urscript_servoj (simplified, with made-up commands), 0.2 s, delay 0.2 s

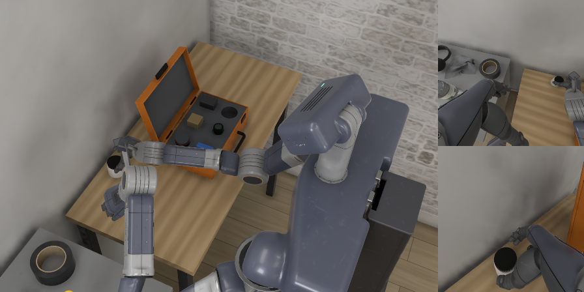R joints -1 43 -21 47 -23 -51 102, 731 -160 888, 50 29 -82, 50 -86 0, 73, tips 15 3 125, 24 91 126, 7 91 126, -10 40 66, -21 39 59. L joints 37 78 -64 104 65 -97 106, 498 82 1139, -3 -59 -81, -76 -52 40, 96, tips 15 12 123, 21 -106 124, 4 -106 125, -13 -107 122, -28 -104 102. Torso joints 658. Base. Camera -43 728 2324, 27 -58 -77, -90 -43 1
right: servoj([-0.0127, 0.7424, -0.3673, 0.8127, -0.4072, -0.8908, 1.7840])
right: rq_move(62)
right: set_thumb([0.015, 0.003, 0.125])
right: set_index([0.024, 0.091, 0.126])
right: set_middle([0.007, 0.091, 0.126])
right: set_ring([-0.010, 0.040, 0.066])
right: set_little([-0.021, 0.039, 0.059])
left: servoj([0.6400, 1.3534, -1.1197, 1.8207, 1.1292, -1.6856, 1.8547])
left: rq_move(0)
left: set_thumb([0.015, 0.012, 0.123])
left: set_index([0.021, -0.106, 0.124])
left: set_middle([0.004, -0.106, 0.125])
left: set_ring([-0.013, -0.107, 0.122])
left: set_little([-0.028, -0.104, 0.102])
set_torso([0.658])
set_base([0.000, 0.000, 0.0000])

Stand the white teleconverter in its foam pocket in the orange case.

right: servoj([-0.0354, 0.7735, -0.3689, 0.7124, -0.4323, -0.8362, 1.8393])
right: rq_move(97)
right: set_thumb([0.015, 0.010, 0.125])
right: set_index([0.024, 0.084, 0.126])
right: set_middle([0.007, 0.082, 0.126])
right: set_ring([-0.010, 0.040, 0.065])
left: servoj([0.6403, 1.3534, -1.1194, 1.8216, 1.1296, -1.6860, 1.8550])
set_base([0.000, 0.000, 0.0002])
